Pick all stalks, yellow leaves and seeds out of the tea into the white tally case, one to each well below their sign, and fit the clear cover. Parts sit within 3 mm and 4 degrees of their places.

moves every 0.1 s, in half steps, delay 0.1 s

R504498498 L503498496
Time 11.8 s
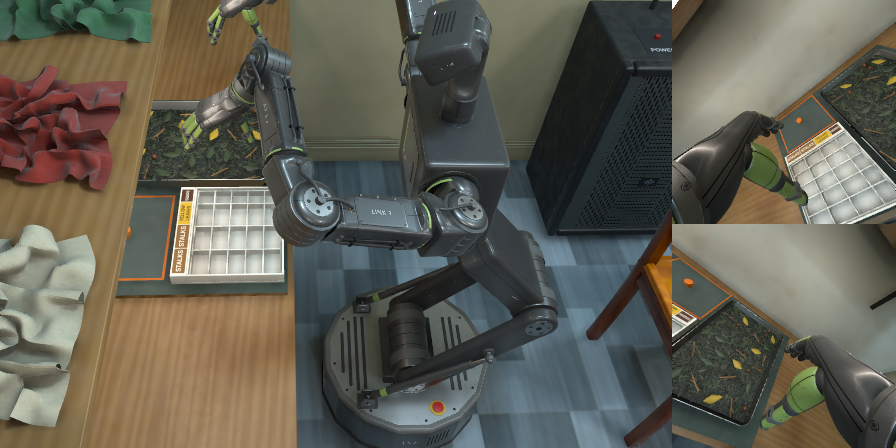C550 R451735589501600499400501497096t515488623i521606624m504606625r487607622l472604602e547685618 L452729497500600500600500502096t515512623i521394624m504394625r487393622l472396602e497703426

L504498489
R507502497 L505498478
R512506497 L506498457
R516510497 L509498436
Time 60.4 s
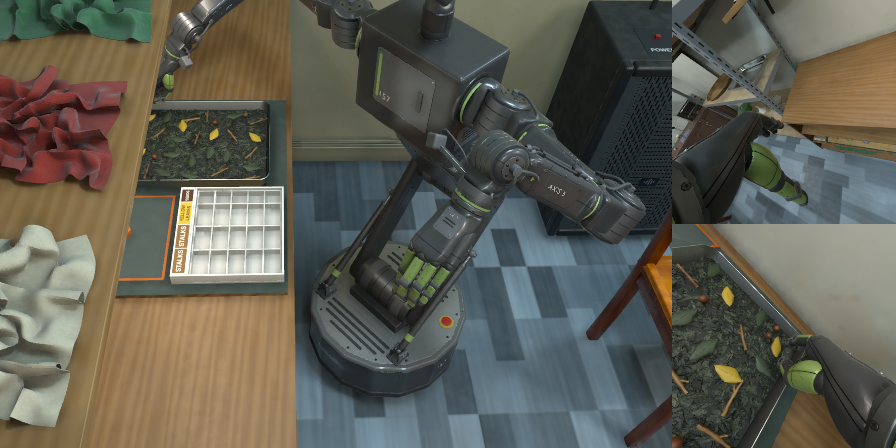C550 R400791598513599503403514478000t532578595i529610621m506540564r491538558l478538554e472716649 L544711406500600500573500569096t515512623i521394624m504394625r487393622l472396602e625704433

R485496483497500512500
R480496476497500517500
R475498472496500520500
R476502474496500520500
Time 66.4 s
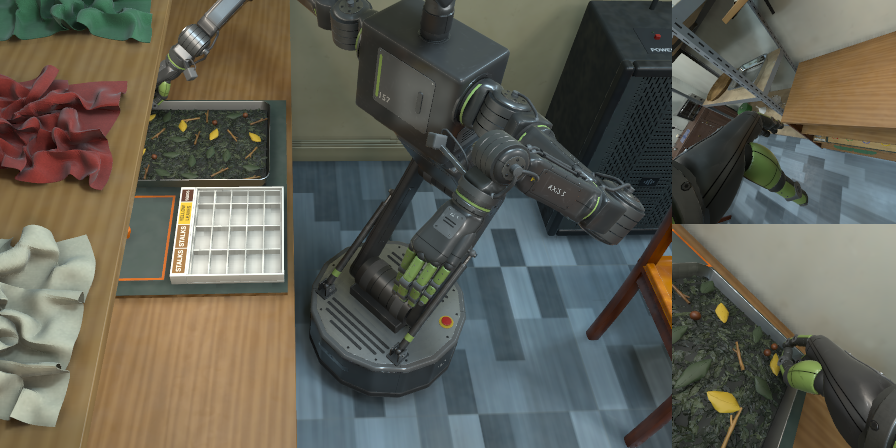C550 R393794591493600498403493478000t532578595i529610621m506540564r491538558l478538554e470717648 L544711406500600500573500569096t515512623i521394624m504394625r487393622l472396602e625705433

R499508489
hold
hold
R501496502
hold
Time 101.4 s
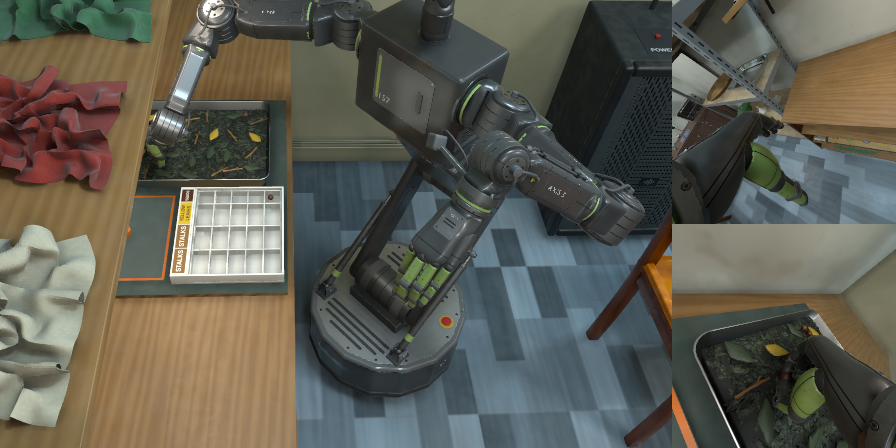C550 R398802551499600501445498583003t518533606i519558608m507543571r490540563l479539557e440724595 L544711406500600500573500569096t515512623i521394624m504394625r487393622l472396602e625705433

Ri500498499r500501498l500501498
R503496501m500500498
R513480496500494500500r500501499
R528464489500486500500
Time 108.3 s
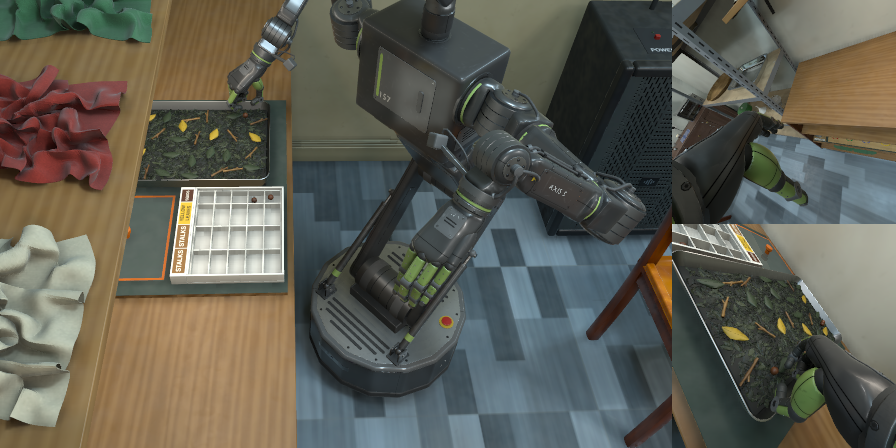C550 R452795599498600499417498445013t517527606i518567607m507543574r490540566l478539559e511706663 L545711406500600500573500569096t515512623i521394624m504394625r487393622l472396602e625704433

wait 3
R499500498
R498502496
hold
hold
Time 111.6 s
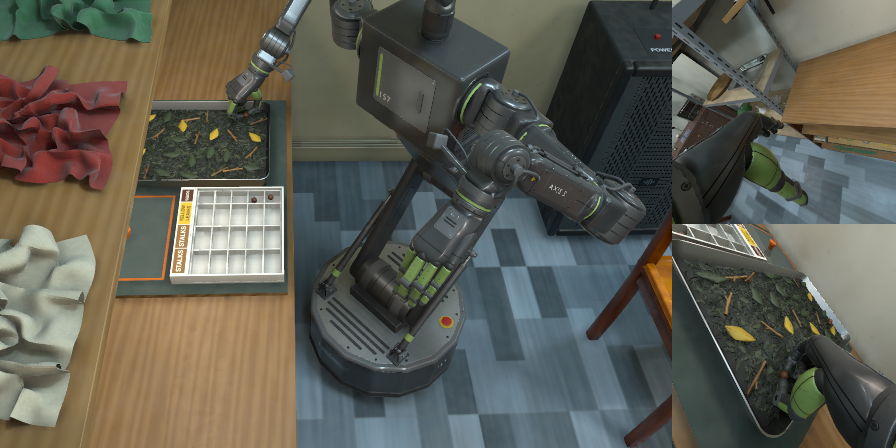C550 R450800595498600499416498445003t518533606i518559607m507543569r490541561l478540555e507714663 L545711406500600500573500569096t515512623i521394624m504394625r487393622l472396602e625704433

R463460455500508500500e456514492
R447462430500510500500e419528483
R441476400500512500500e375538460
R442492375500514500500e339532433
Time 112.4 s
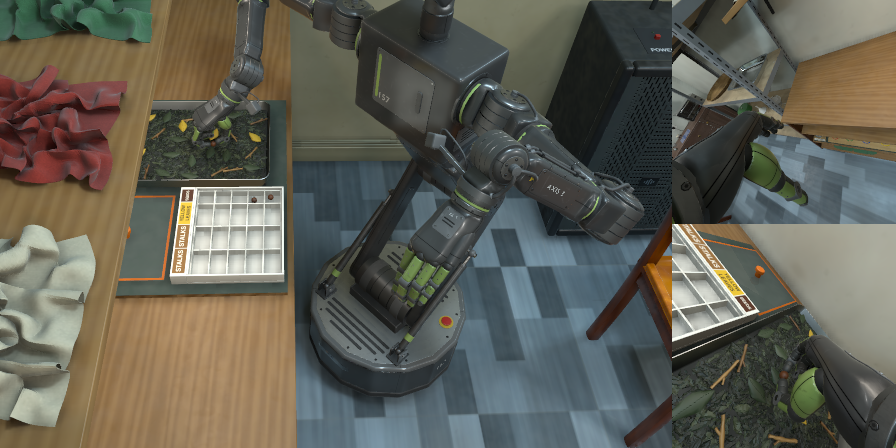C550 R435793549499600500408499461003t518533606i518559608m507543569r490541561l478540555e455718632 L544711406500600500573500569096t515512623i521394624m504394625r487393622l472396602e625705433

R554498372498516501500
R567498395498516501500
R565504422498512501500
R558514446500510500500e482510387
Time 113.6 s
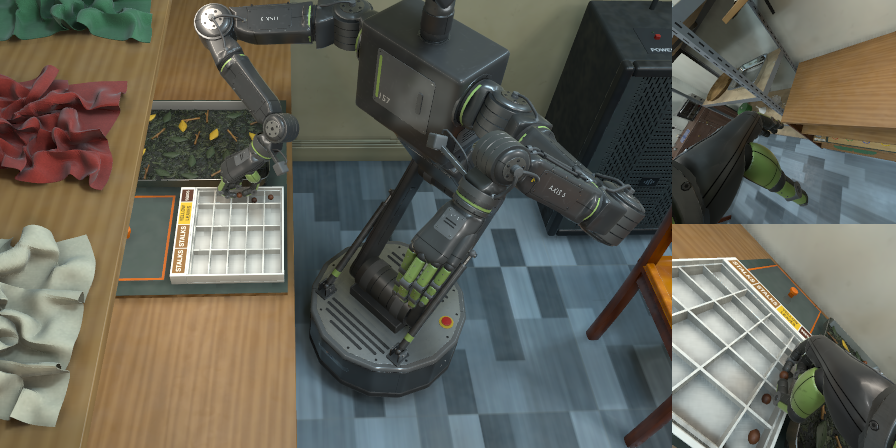C550 R455799520498600500403498476003t518533606i518559607m507543569r490541561l478540555e440724586 L544711405500600500573500569096t515512623i521394624m504394625r487393622l472396602e625705433

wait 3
R500498504
R501498506
hold
hold
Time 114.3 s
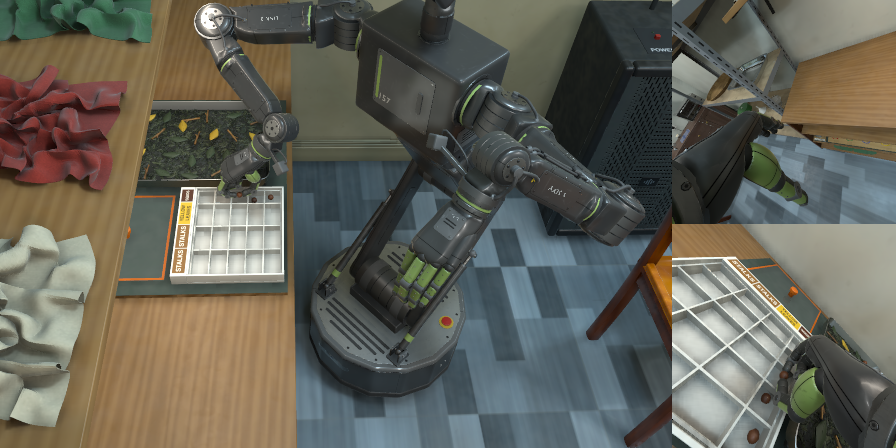C550 R455799521498600500403498476003t518533606i518559608m507543569r490541561l478540555e440724586 L544711405500600500573500569096t515512623i521394624m504394625r487393622l472396602e625705433

R501498502
hold
Rt499500500i500499500
Rt500499500i500501500
Rt500497501i500503500
Rt500495501i499505500
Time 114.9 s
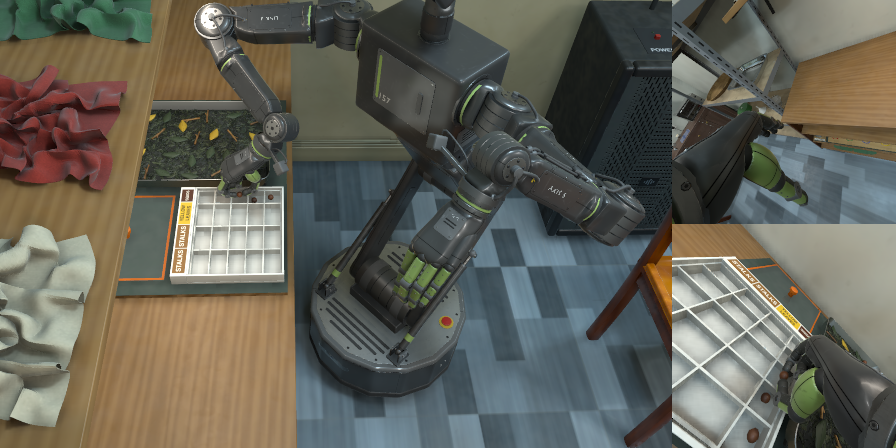C550 R455799521498600500403498476005t517532606i518560608m507543569r490541561l478540555e440724586 L544711405500600500573500569096t515512623i521394624m504394625r487393622l472396602e625705433

Rt500494500i499507500m500500502r500500502l500500502
Rt500497499i499505500m500500504
Rm500500504r500500502
Rm500500503r500500502l500500502
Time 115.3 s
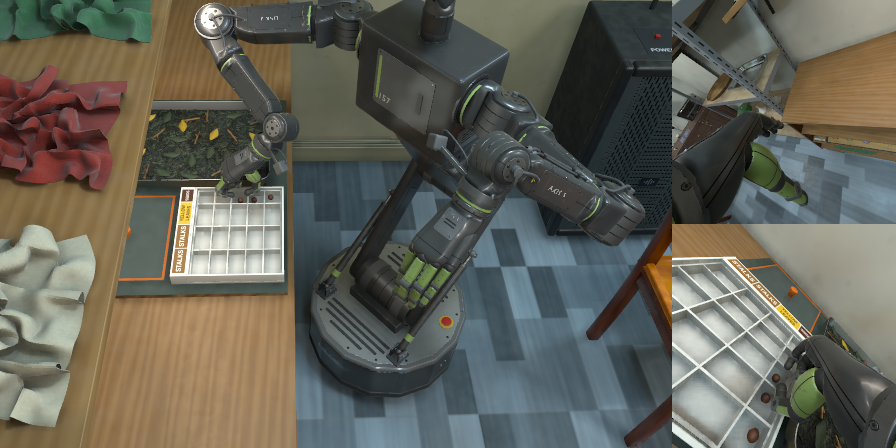C550 R455799521498600500403498476013t517527606i517566608m507543571r490541563l478540557e440724586 L544711405500600500573500569096t515512623i521394624m504394625r487393622l472396602e625705433

Rr500500502
hold
Rm499500501r500499501l501499501
Rr500499501
R501494502
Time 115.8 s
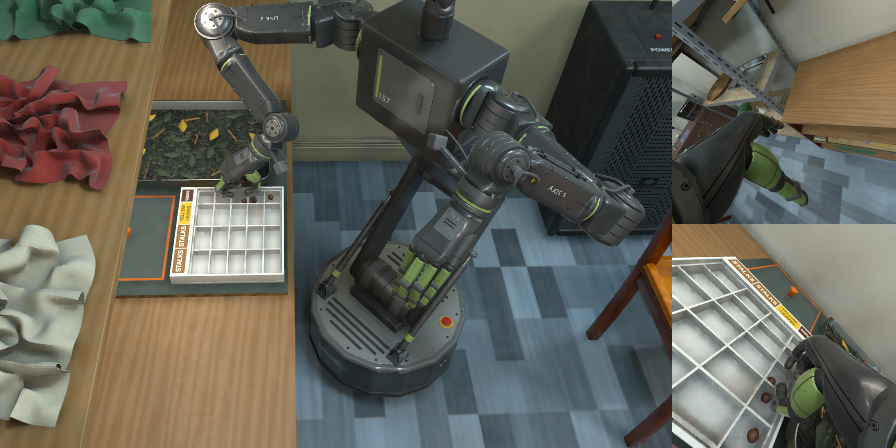C550 R455799521498600500403498476013t517527606i517567608m506543574r490540565l478539559e440724586 L544711405500600500573500569096t515512623i521394624m504394625r487393622l472396602e625705433

R501490502
R501486502
R499484503
R492482511500504500500
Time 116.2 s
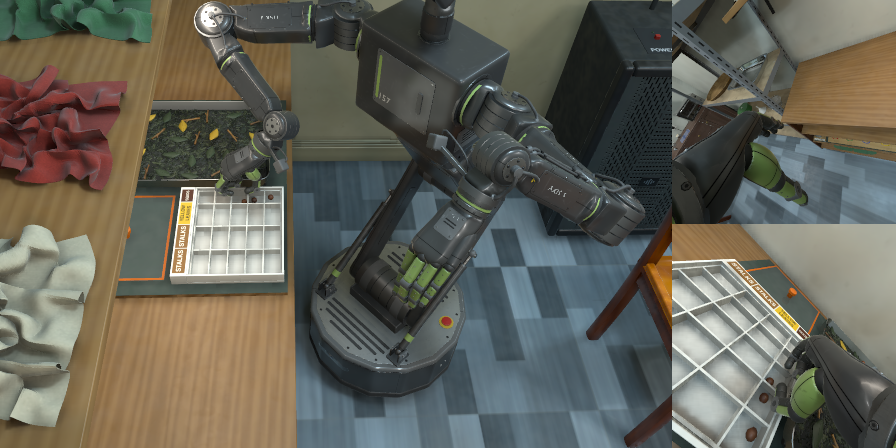C550 R455797521498600500403498476013t517527606i517567608m506543574r490540566l479539559e440723587 L544711405500600500573500569096t515512623i521394624m504394625r487393622l472396602e625705433

R482482522500506500500
R462484540500512500500
R443484558500518500500
R430488571497522499500
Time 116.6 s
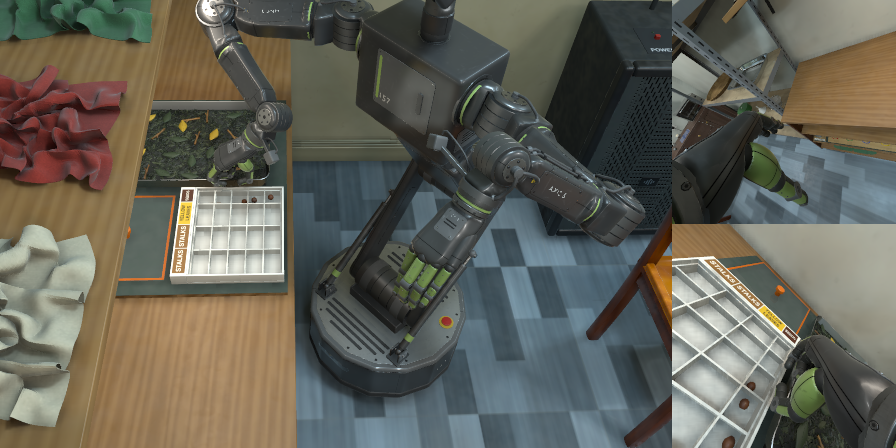C550 R447794528498600500401498485013t517527606i517567608m506543574r490540566l479539559e440721597 L544711405500600500573500569096t515512623i521394624m504394625r487393622l472396602e625705433

R422496582500524500500
R417498586500526500500
R416498584500526500500e529490579
R417498582500526500500e528490564
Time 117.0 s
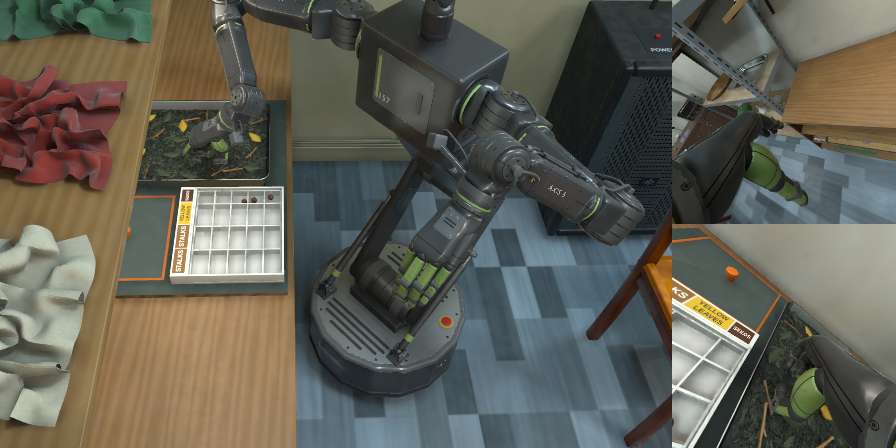C550 R429793546499600500400499504013t517527606i517567608m506543574r490540566l479539559e446719617 L544711406500600500573500569096t515512623i521394624m504394625r487393622l472396602e625705433

R419498581500526500500
R418498583501526502500
R418498583501526502500
R419500585500526500500
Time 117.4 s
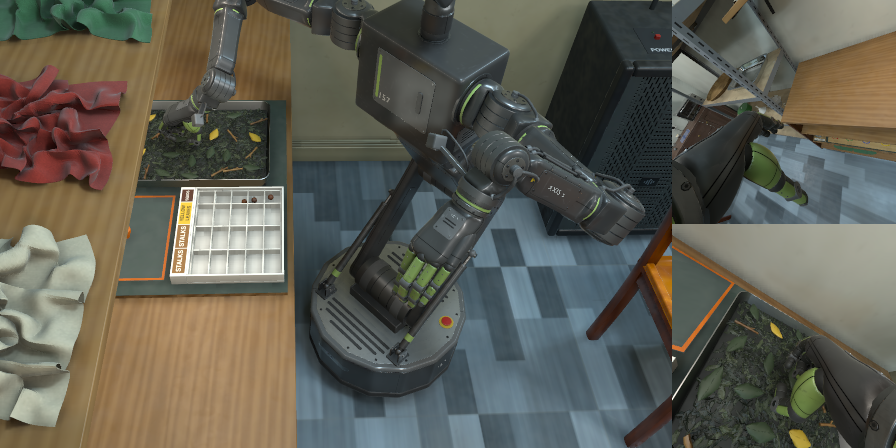C550 R410793564499600501403499524013t517527606i517567608m506543574r490540566l479539559e452718628 L544711406500600500573500569096t515512623i521394624m504394625r487393622l472396602e625705433

R420498583500524500500
R423500576501524502500
R431504568501522502500
R449508551501516502500
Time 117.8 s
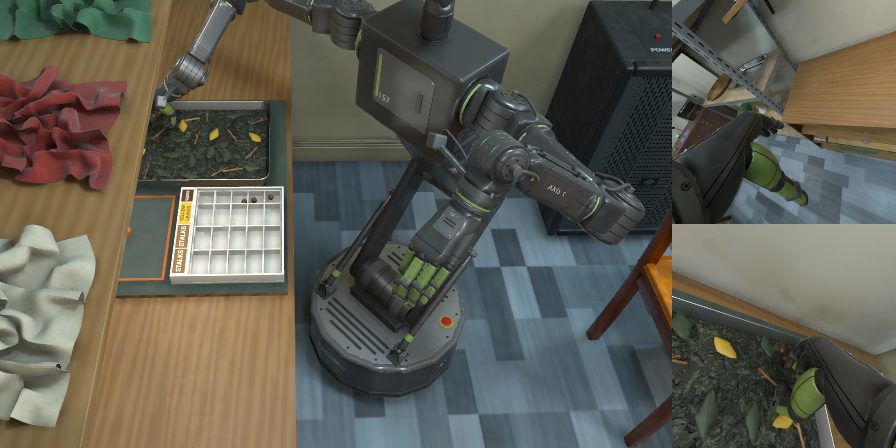C550 R393794581499600501409499541013t517527606i517567608m506543574r490540566l479539559e455719632 L544711406500600500573500569096t515512623i521394624m504394625r487393622l472396602e625705433

R469508533499510503500
R486504518
R497498508500502500500
hold
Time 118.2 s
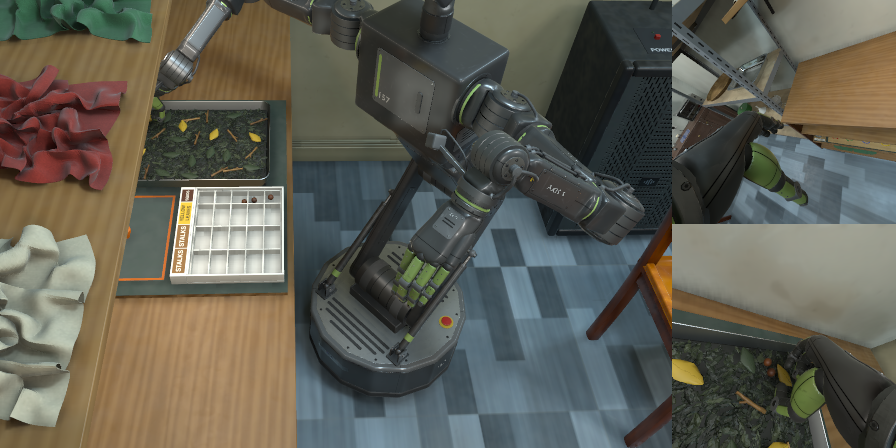C550 R389795585499600501411499545013t517527606i517567608m506543574r490540566l479539559e455719632 L544711406500600500573500569096t515512623i521394624m504394625r487393622l472396602e625705433

hold
R502498499
hold
R502498499
R504498498
R504498498
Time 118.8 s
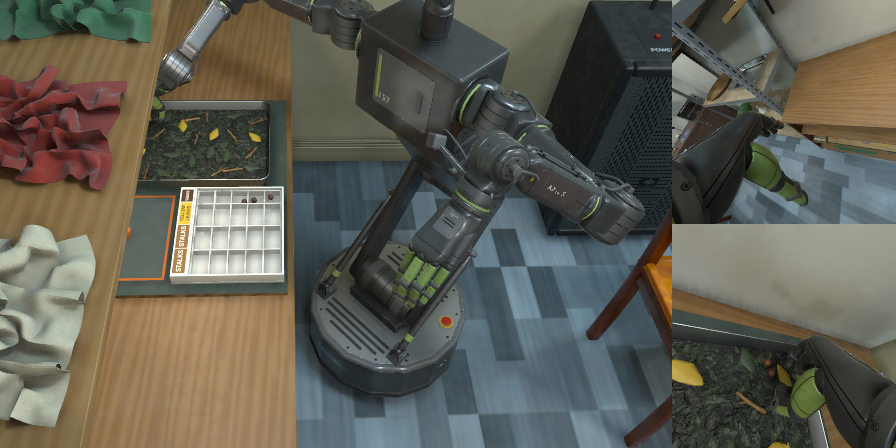C550 R389795585499600501411499545013t517527606i517567608m506543574r490540566l479539559e454719631 L544711406500600500573500569096t515512623i521394624m504394625r487393622l472396602e625705433

hold
hold
R497508495
R493520490
R490524487
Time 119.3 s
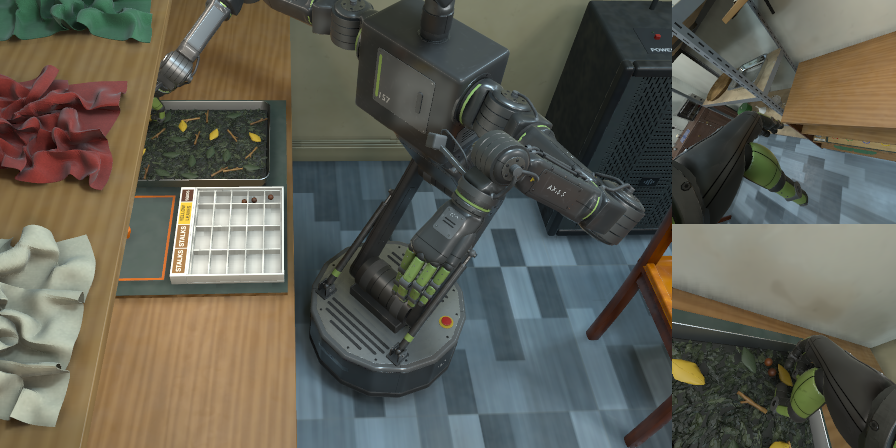C550 R388797584499600501411499545013t517527606i517567608m506543574r490540566l479539559e453719629 L544711406500600500573500569096t515512623i521394624m504394625r487393622l472396602e625705433

R490522489e482498476
R496512495
hold
hold
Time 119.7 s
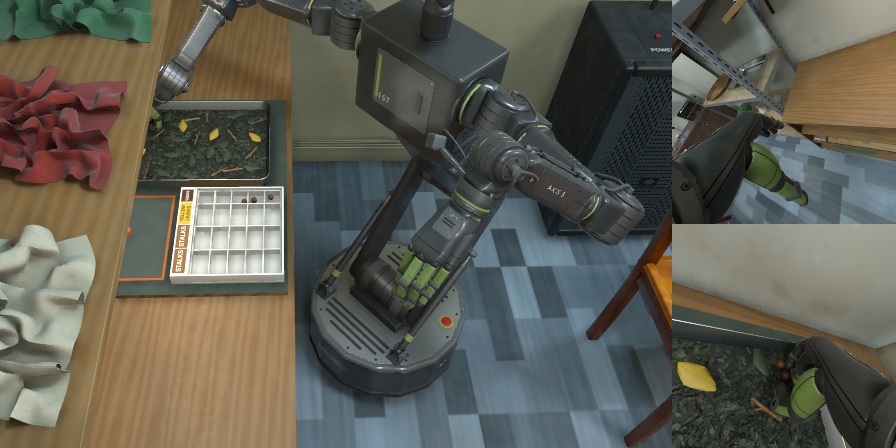C550 R386801582499600501411499545013t517527606i517567608m506543574r490540566l479539559e451719626 L544711406500600500573500569096t515512623i521394624m504394625r487393622l472396602e625705433

R503498501
hold
R500504500
R501508502
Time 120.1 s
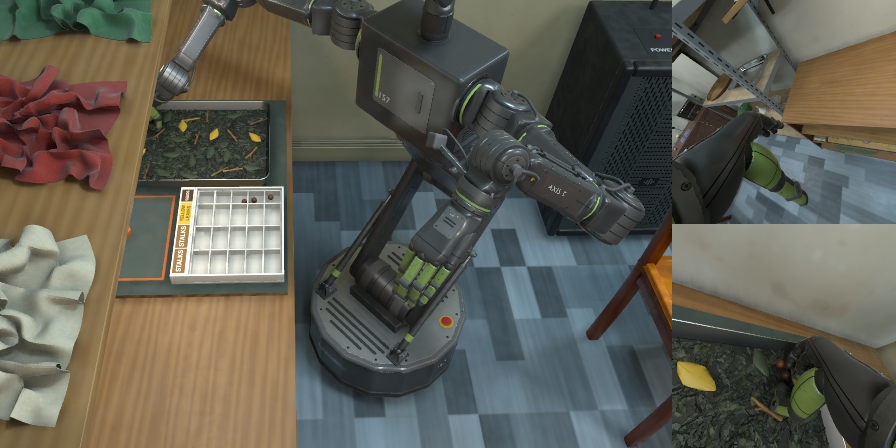C550 R386801582499600501411499545013t517527606i517567608m506543574r490540566l479539559e451719626 L544711406500600500573500569096t515512623i521394624m504394625r487393622l472396602e625705433

R503498501
R503496501t500500501
hold
hold
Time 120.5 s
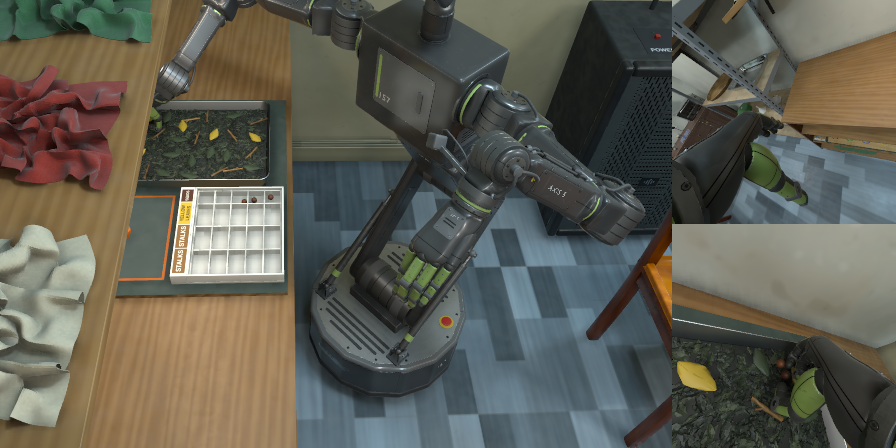C550 R386801582499600501411499545013t517527606i517567608m506543574r490540566l479539559e451719626 L544711406500600500573500569096t515512623i521394624m504394625r487393622l472396602e625705433

hold
hold
R503498501501500502500t500502500i500498500
Rt500505500i500495500
Ri501495500
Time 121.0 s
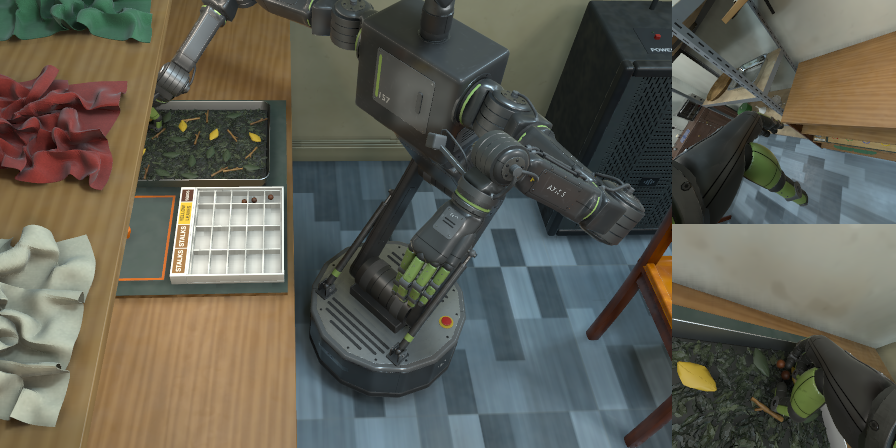C550 R386801582498600501411498545010t517529606i517565608m506543574r490540566l479539559e451719626 L544711406500600500573500569096t515512623i521394624m504394625r487393622l472396602e625705433

Ri501495500
Ri501495500
Rt500501500i500495500
Rt500502500i500496500
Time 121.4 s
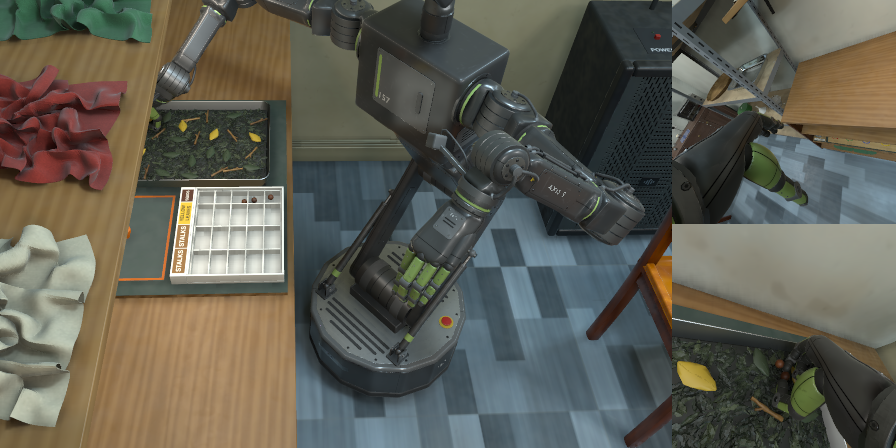C550 R386801582498600501411498545004t517532607i518559608m506543574r490540566l479539559e451719626 L544711406500600500573500569096t515512623i521394624m504394625r487393622l472396602e625705433

Rt500499499i500499499
Rt500500499i500498499m500501498r500501498l500500499
Rm501500497r500500497l500500497
Rt500503499i500497499m501500497r500500497
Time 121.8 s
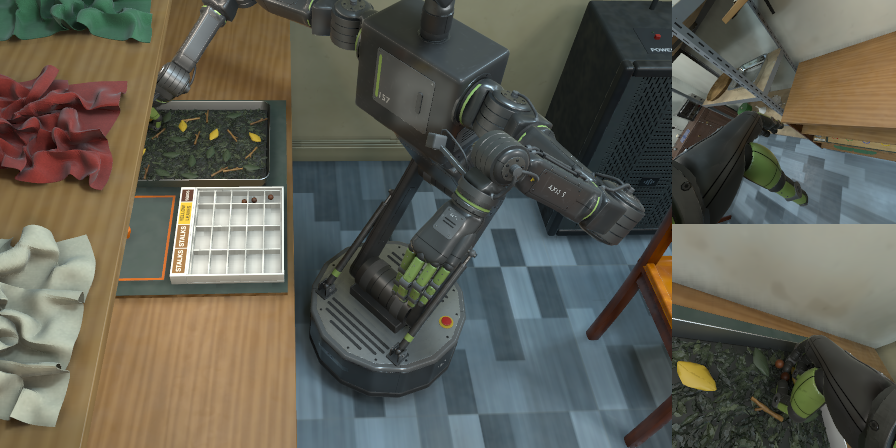C550 R386802582498600501411498545004t517532606i518558608m506544572r490540564l478539558e451719626 L544711406500600500573500569096t515512623i521394624m504394625r487393622l472396602e625705433

Rm500500497r500500497
R504494498r500501498l501501498
R513480490500496500500m500500498
R525466477500492500500
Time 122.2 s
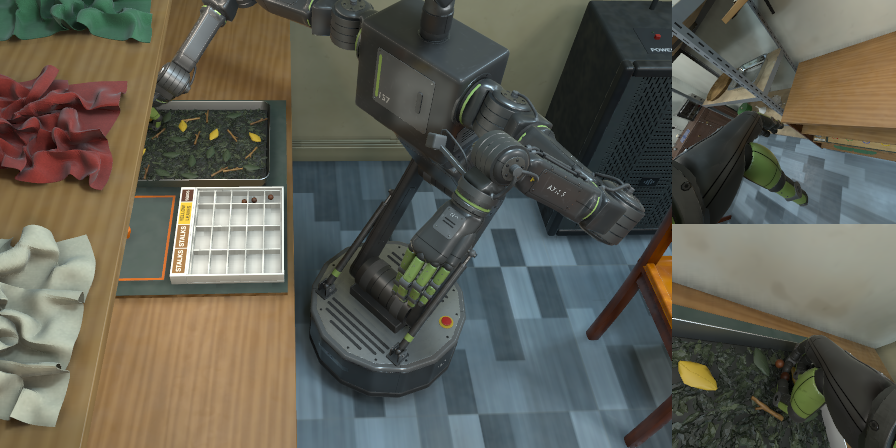C550 R387800581498600501410498544003t517533606i518558608m506543569r490541561l479540555e451719627 L544711406500600500573500569096t515512623i521394624m504394625r487393622l472396602e625705433

R545458454500484500500
R564458434500478500500
R578474418500474500500
R584490411500472500500
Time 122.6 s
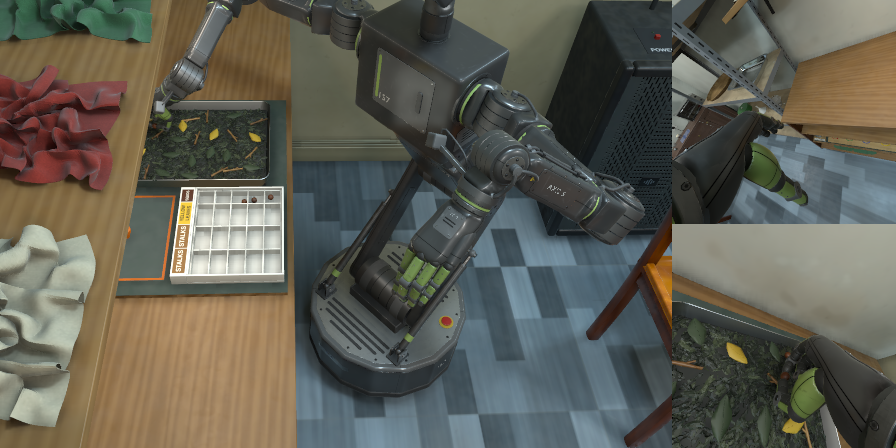C550 R400793568498600501405497530002t517533606i518558608m507543568r490541561l479540555e452718627 L544711406500600500573500569096t515512623i521394624m504394625r487393622l472396602e625705433

R585500409500470500500
R586500410500470500500e474496455
R588500409499470498500e471492443
R586498410499472498500
